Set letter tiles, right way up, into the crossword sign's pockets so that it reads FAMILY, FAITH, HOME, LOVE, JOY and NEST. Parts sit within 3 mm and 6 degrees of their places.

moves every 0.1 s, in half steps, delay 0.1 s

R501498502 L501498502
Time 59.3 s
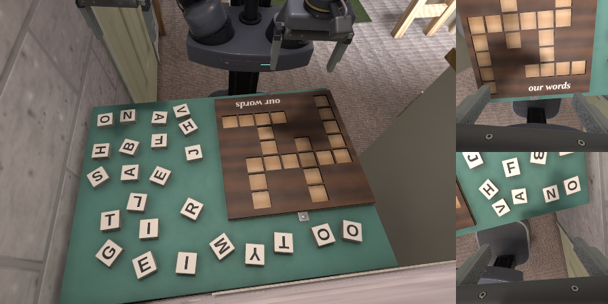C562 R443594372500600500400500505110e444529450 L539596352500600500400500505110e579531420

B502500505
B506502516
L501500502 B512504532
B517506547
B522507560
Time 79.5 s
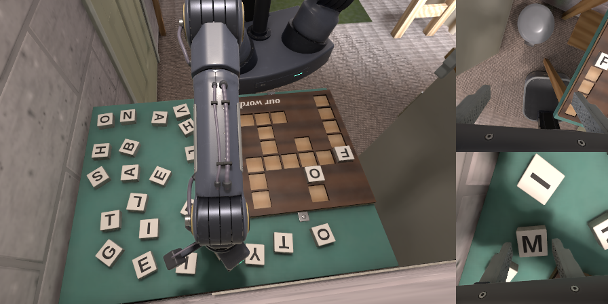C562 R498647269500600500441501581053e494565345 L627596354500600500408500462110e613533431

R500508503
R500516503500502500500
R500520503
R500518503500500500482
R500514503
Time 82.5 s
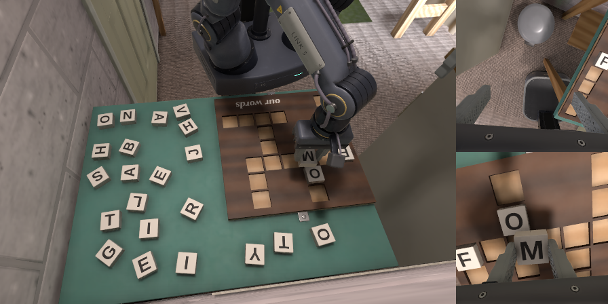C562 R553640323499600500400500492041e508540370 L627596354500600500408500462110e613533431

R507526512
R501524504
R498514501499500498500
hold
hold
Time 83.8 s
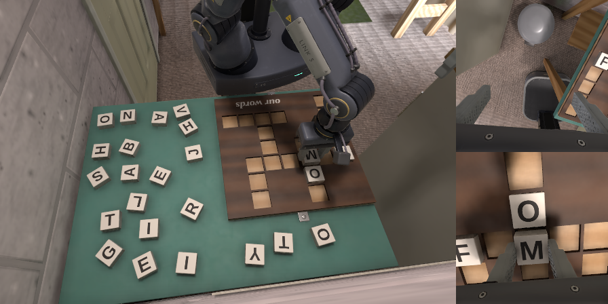C562 R555647325500600500401500489041e510541369 L627596354500600500408500462110e613533431

R498510501
R498512501
R498508501
hold
hold
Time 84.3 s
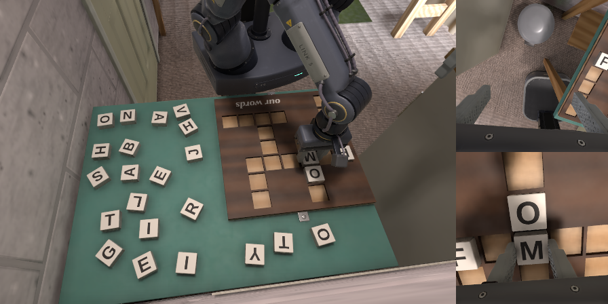C562 R555649325500600500401500489041e511542368 L627596354500600500408500462110e613533431

R500500503500500500512
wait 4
R498498501
hold
hold
R498482501
R497466500
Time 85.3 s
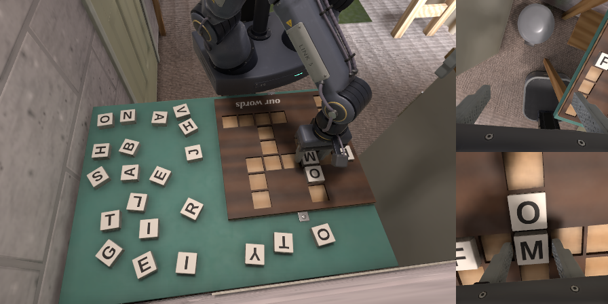C562 R555649325500600500401500489053e510542368 L627596354500600500408500462110e613533431

R489460486499500498500
R478466467497502500500
R458474436494506499500
R442480411492508499500
R432488395489508499500
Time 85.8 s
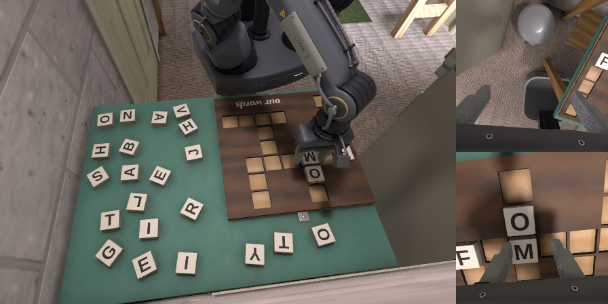C562 R549641316500600497400500491053e505541368 L627596354500600500408500462110e613533431

R428494391489510499500
R429498392489510499500
R428498391489510499500
R428500391487508500500
R429502392487508500500
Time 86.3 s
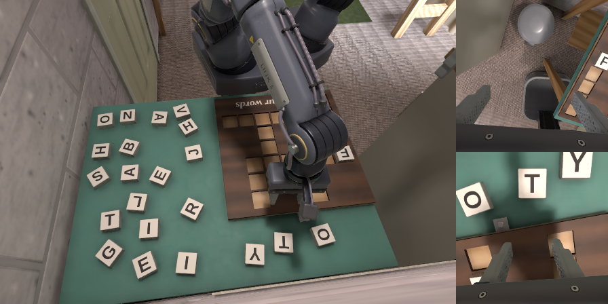C562 R530639287500599488400500500053e500549358 L627596354500600500408500462110e613533431

R438510403489508499500
R447518417490508500500
R462528441493506501500
R480532470
R491522489
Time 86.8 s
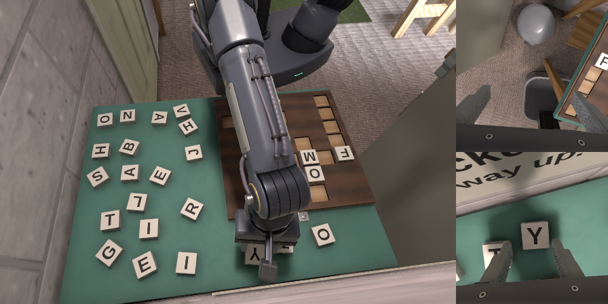C562 R517644266499598481400500506053e498560348 L627596353500600500408500462110e613533431

R499506498497500500500
hold
hold
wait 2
R501498504
hold
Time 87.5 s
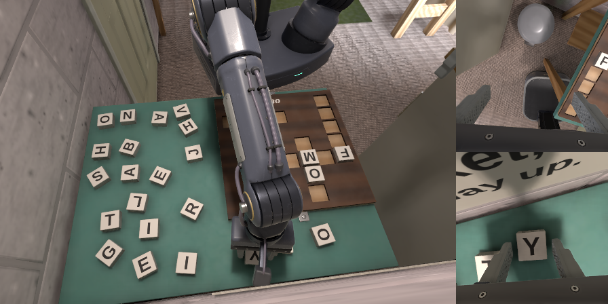C562 R516646265499598479400500506053e498560348 L627596354500600500408500462110e613533431

hold
hold
R501506502
R501516502500502500500
R498520501
R498518501500500500482
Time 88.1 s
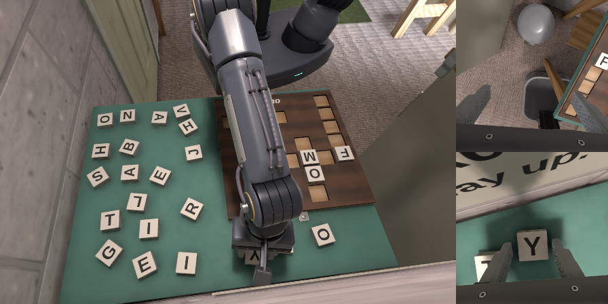C562 R516649265499598480400500507053e498561347 L627596354500600500408500462110e613533431

R498514501
R500508503
hold
hold
hold
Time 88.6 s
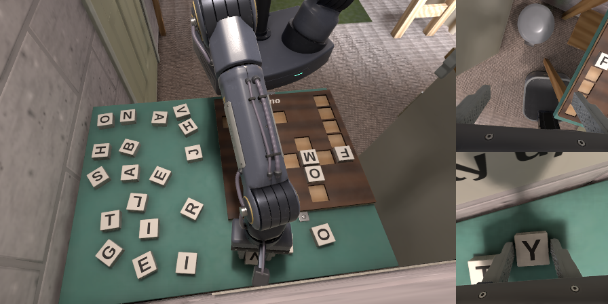C562 R516651265499598480400500506041e499562346 L627596354500600500408500462110e613533431

hold
R501498502498502501492
hold
R500498503500500500500
hold
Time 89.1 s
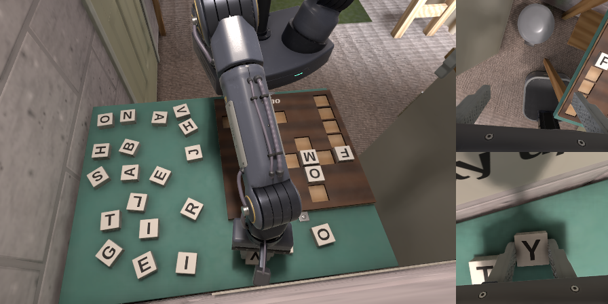C562 R516651265498598479400500507041e499562347 L627596354500600500408500462110e613533431

R498498501
R498488501
R500468503
R502450512
R502442527500498500500
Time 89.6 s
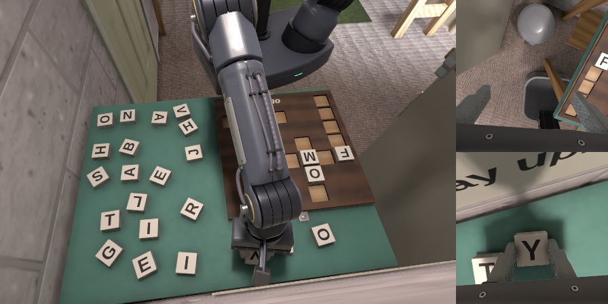C562 R516646265499598479400500507041e498559348 L627596353500600500408500462110e613533431

R502448556500494500500
R503456591500490500500
R504472618500488500500
R505486628500488500500
R506498627502488499500
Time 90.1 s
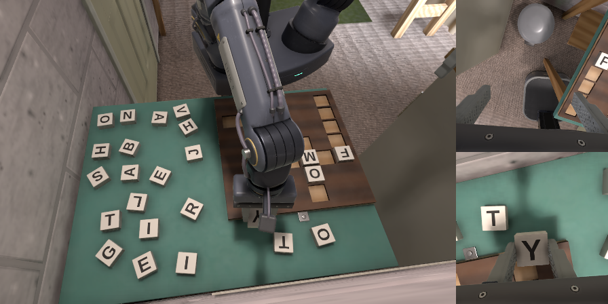C562 R517637288500598478400500499041e492541365 L627596354500600500408500462110e613533431

R506502630503488500500
R504506621501490502500
R505514610501490502500
R503522586502492499500
R502528553502494499500
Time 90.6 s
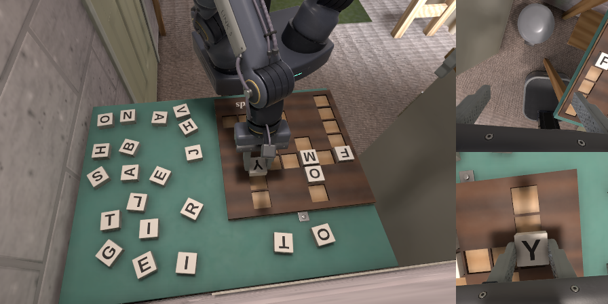C562 R519640317502598479401500489041e486532381 L627596354500600500408500462110e613533431

R500530528
R499528511
R498520504
hold
hold
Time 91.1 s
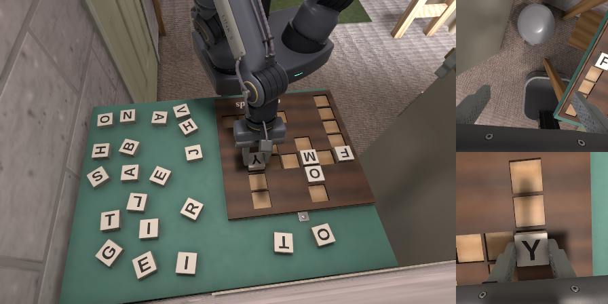C562 R519646321503598480401501488041e488533379 L627596353500600500408500462110e613533431

hold
R500502500
R500506500
R500512500
R500514503
hold
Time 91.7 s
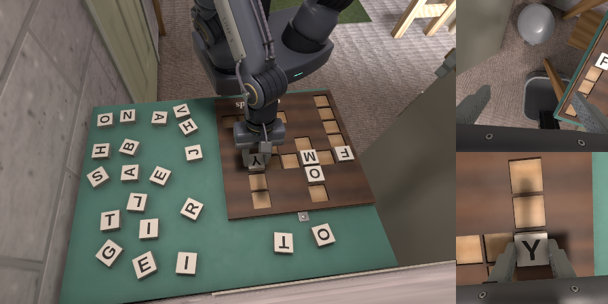C562 R519648321503598480401500488041e489533378 L627596354500600500408500462110e613533431

hold
hold
R498500501500500500512
hold
hold
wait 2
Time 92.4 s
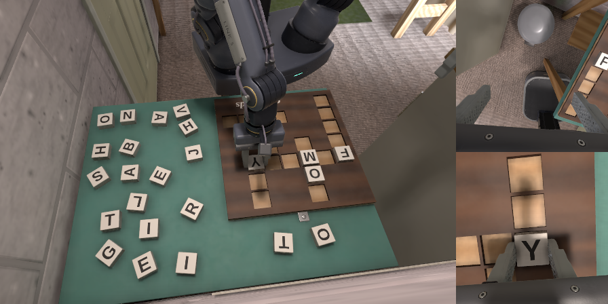C562 R519649321503598480401500488052e489534378 L627596354500600500408500462110e613533431

hold
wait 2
R501480502
R497464503
R484458506501500502500
R464466509504498502500
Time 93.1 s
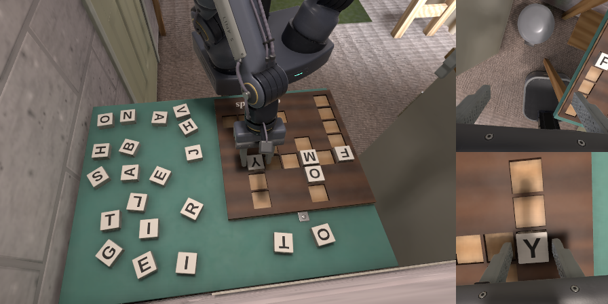C562 R519644321503598480401500488053e486532381 L627596354500600500408500462110e613533431

R429474514510494502500
R398482521515492503500
R383492524518492503500
R379502527518492503500
R388512525515492503500
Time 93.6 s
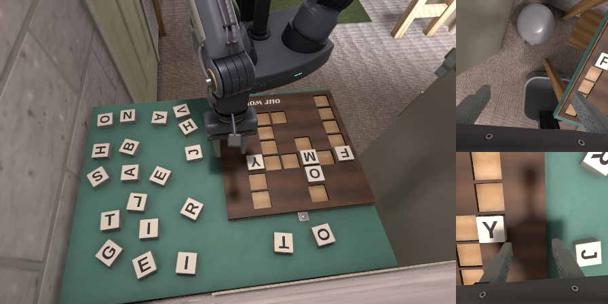C562 R496640325502600491402500482053e474531388 L627596354500600500408500462110e613533431

R404522522513492503500
R432530515510494502500
R464534509505496503500
R485522504
hold
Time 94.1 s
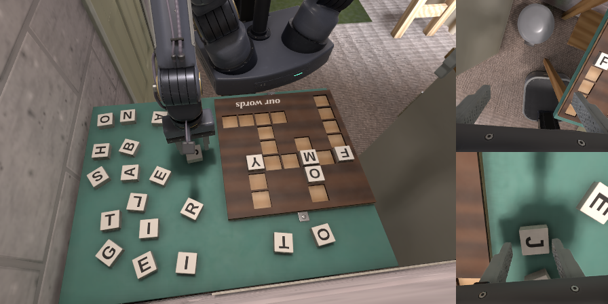C562 R478647329500600500403500477053e472533385 L627596353500600500408500462110e613533431

hold
hold
R501508502
R500516503
R500520503502500499500
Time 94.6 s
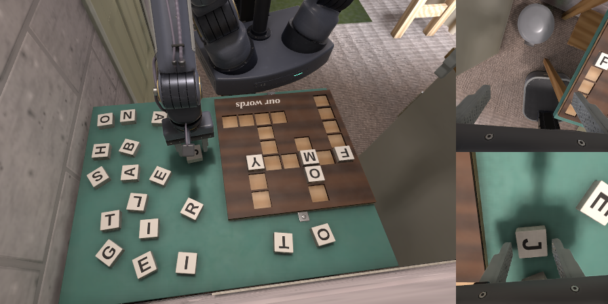C562 R478649329500600500403500477053e472533383 L627596354500600500408500462110e613533431

R500518503499500498482
R501512502
R500508503500500500500
hold
hold
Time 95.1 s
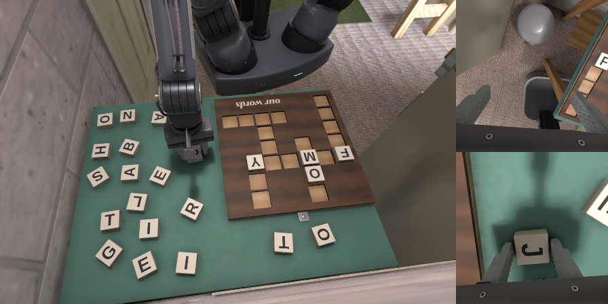C562 R478652330500600500403500477042e473534381 L627596354500600500408500462110e613533431

hold
hold
R501498502500500500492
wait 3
R498478501
R500458500500498500500
R511444494500490500500
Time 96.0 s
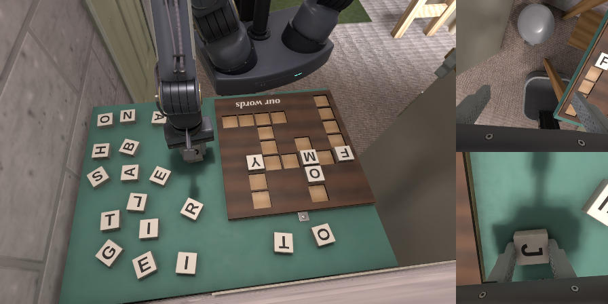C562 R478649329500600500403500477041e472533384 L627596353500600500408500462110e613533431

R526444484500478500500
R549454468500456500500
R566466454500438500500
R578482444500426500500
R579492442499424498500
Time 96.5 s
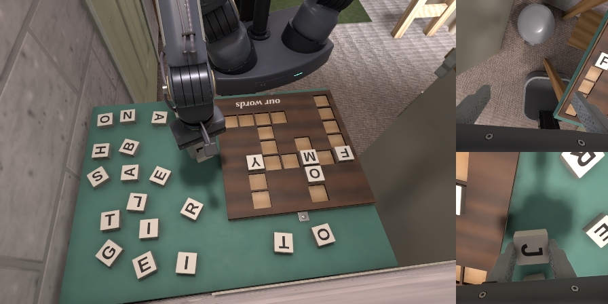C562 R489638321500600501417500444041e475534381 L627596354500600500408500462110e613533431

R582498443499422498500
R582498443499422498500
R582502443499424498500
R579504442499426498500
R573510447497430500500
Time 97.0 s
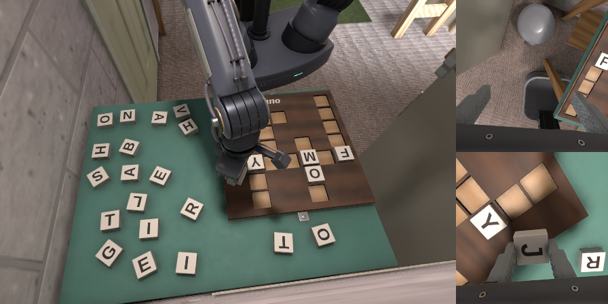C562 R510638306500600501472501404041e483541366 L627596353500600500408500462110e613533431

R562516456497440500500
R542524473500460500500
R523528487500478500500
R508528494
R502524499499498498500
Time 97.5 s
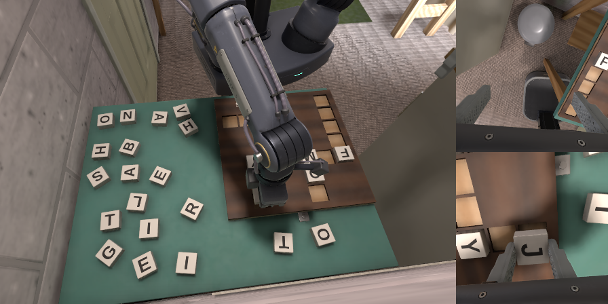C562 R522644297500600500511501401041e488549357 L627596353500600500408500462110e613533431

R498514501
hold
hold
hold
R500502503
R500506503
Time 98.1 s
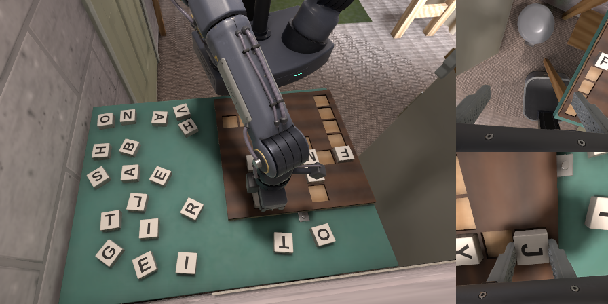C562 R522647297501600500511500401041e488549356 L627596354500600500408500462110e613533431

R500512503
R500514503
hold
R498502501
hold
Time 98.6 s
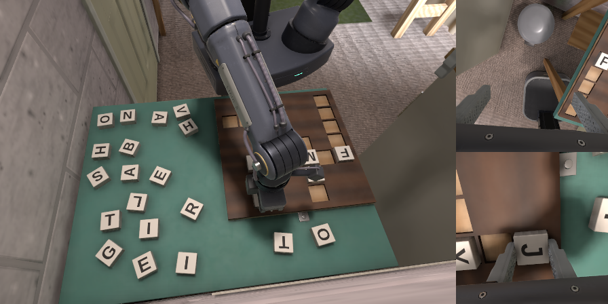C562 R522649297500600500511500401041e488550356 L627596354500600500408500462110e613533431

hold
R498500501500500500512
hold
hold
R500498503
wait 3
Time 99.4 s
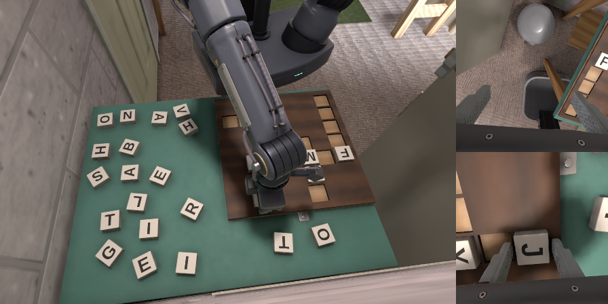C562 R522649297500600500511500401053e488550356 L627596354500600500408500462110e613533431

R501480502
R497464500
R486458493499506498500
R469466484500516497500
R442474467499530496500
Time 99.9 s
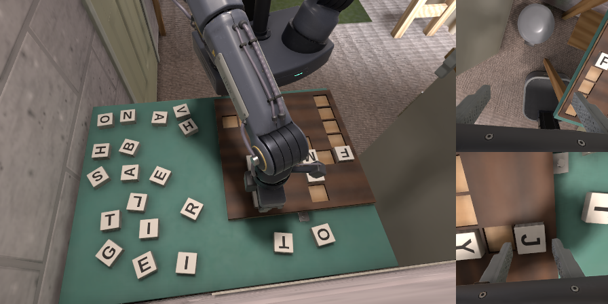C562 R519642295501600500506500400053e486548358 L627596354500600500408500462110e613533431

R418480454499544493500
R401488446498550491500
R399494443498552491500
R399498443498552491500
R399498443496554493500
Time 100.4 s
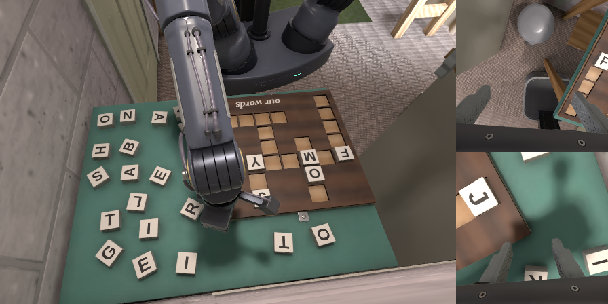C562 R495640281508600497464500407053e478552355 L627596354500600500408500462110e613533431

R399498443495554491500
R399498443494554492500
R402500444493552495500
R402502444493552495500
R411510449493548495500
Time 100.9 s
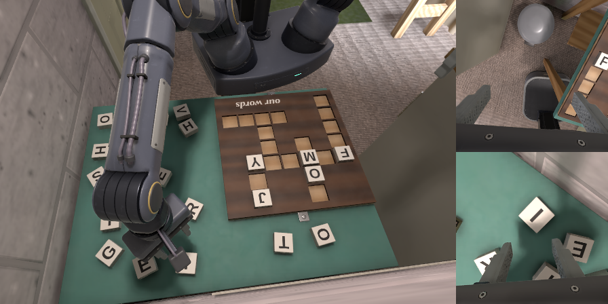C562 R468640266511599488424500435053e470562349 L627596353500600500408500462110e613533431

R424518459493540495500
R449528472495528497500
R472530484497514500500
R489520496498506501500
R498506501
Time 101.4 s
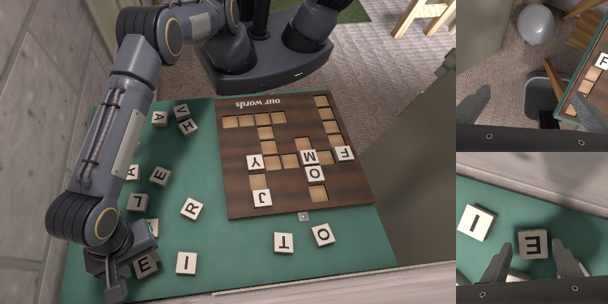C562 R456647259510598482412500453053e466572345 L626596353500600500408500462110e613533431

hold
hold
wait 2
R500506503497500500500
R500514503
R500518503499502498500
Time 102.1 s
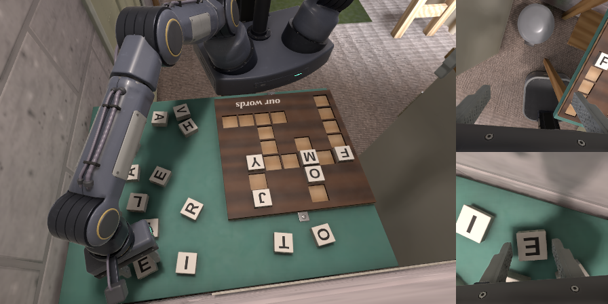C562 R456648259510598481412500453053e466572345 L626596353500600500408500462110e613533431

R501516502500502500482
R503512503500500500500
R503506503
hold
hold
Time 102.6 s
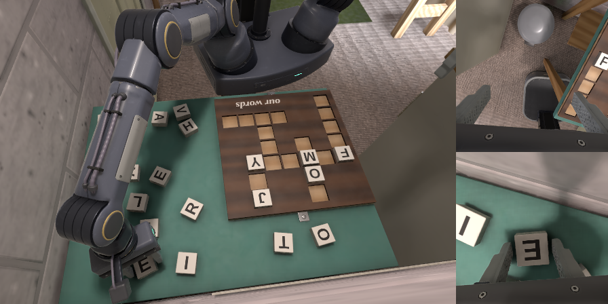C562 R456651259510598481411500454047e466573345 L626596353500600500408500462110e613533431

hold
hold
R500498503500500500492
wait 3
R503478503
R504458505500498500500
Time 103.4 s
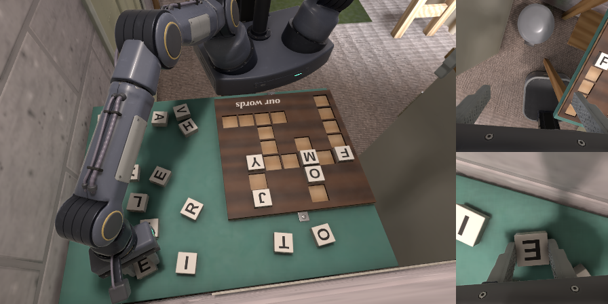C562 R456650259510598481411500454041e466573345 L626596353500600500408500462110e613533431

R513442513500490500500
R528444524500478500500
R552452545500458500500
R575464563500440500500
R589478574500428500500
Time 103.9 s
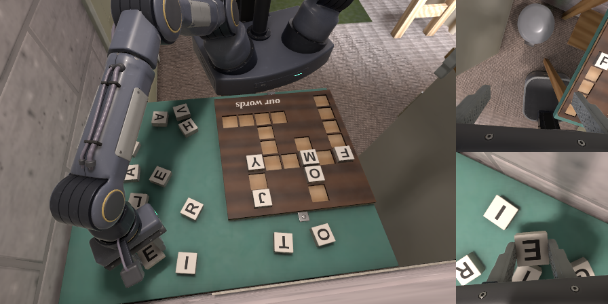C562 R466638267515598484428500430041e467560352 L626596353500600500408500462110e613533431

R591492576500426500500
R591498576502426499500
R592498577502426499500
R593498579500424500500
R593498579500424500500
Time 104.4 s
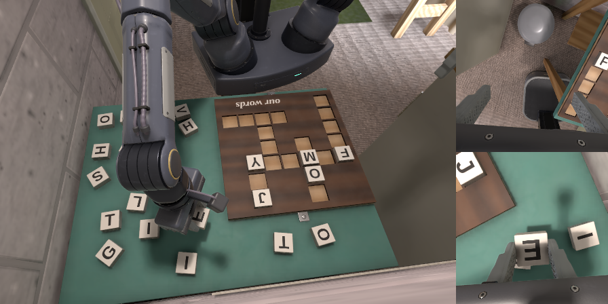C562 R490637286521598497487500401041e468550360 L626596353500600500408500462110e613533431

R590498578500426500500
R590498578500424500500
R591498576500426500500
R592496577503424500500
R591498576500426500500
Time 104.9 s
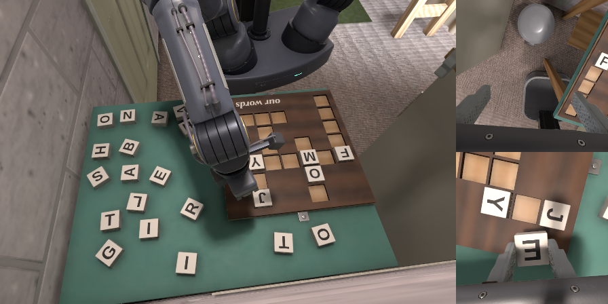C562 R514637306518598511552500415041e472546363 L627596354500600500408500462110e613533431

R592498577500424500500
R591498576500426500500
R591498576502428499500
R589500577502428499500
R588502575500426500500
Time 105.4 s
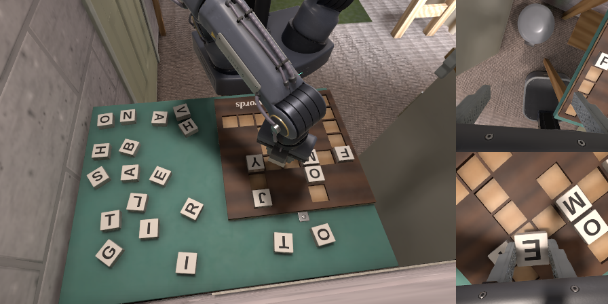C562 R538637325507598520594500467041e481546361 L627596354500600500408500462110e613533431

R582510568500432500500
R570518559500444500500
R547526541500462500500
R526528522499478498500
R510528510500490497500
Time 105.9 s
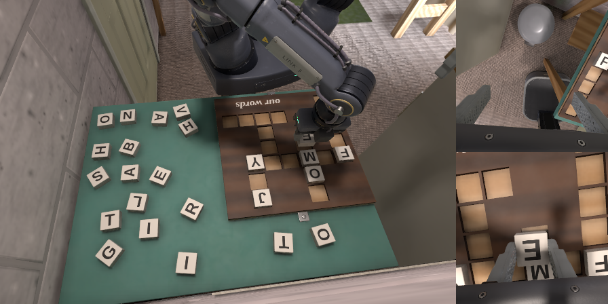C562 R554643338497598521599500510041e492550356 L627596354500600500408500462110e613533431

R501524504
R498516501
hold
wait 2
R498502501
R498506501
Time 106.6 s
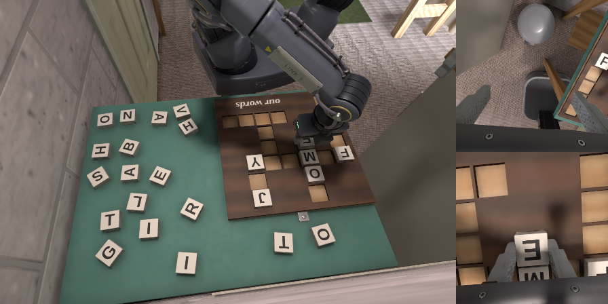C562 R554646338498598521599500512041e493551355 L627596354500600500408500462110e613533431

R497512503
R498512501
R498508501
hold
hold
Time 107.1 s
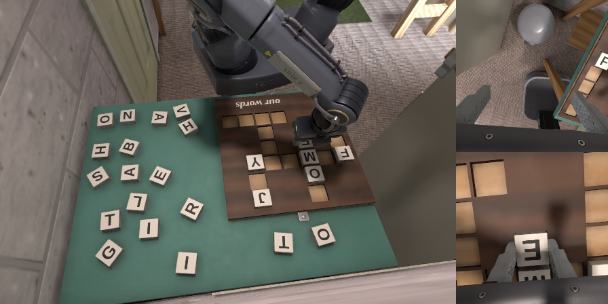C562 R554649338498598521599500512041e493552354 L627596354500600500408500462110e613533431

R500500503500500500510
R500500503500500500508
hold
hold
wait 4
R500480500498500501500
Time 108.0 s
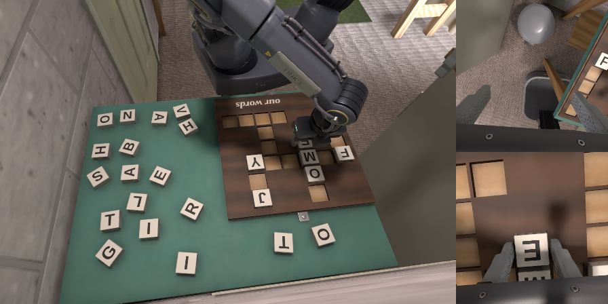C562 R554649338498598521599500512049e493552354 L627596354500600500408500462110e613533431

R496464501498502501500
R483460504498508501500
R461466509497514500500
R426474511494526499500
R397480517493540501500
